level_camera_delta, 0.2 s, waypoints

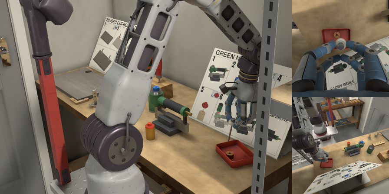R 266 608 1116, -14 99 6, -32 -10 94, 22, tips 19 -17 146, 18 20 146, -18 7 142, -18 -6 142. Camera 744, -2 41 91, 100 6 0

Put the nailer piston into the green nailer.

R442447571500500501485t500511496i500483494m500497498r500504498
